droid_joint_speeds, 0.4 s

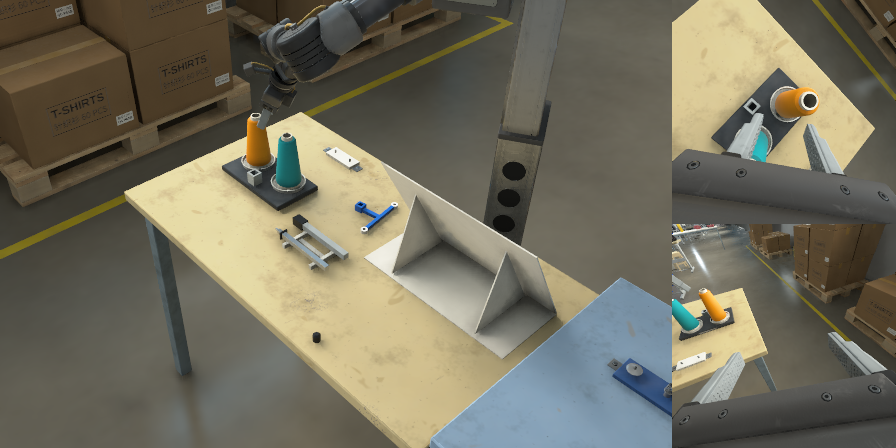R joints 6 61 -51 110 4 -5 -141, 461 -278 251, 69 58 -42, 67 -73 10, 110. L joints 57 46 -90 103 -46 -40 -50, 517 268 196, 40 -9 -91, 1 -99 11, 54. Torso joints 940. Camera -158 1782 1211, 23 -73 -64, -95 -31 1

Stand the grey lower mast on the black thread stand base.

[0.00, 0.00, 0.00, -0.01, 0.00, 0.01, 0.00, 0.00, -0.14, 0.23, 0.20, -0.02, -0.35, 0.15, 1.31, 0.62, 0.000]
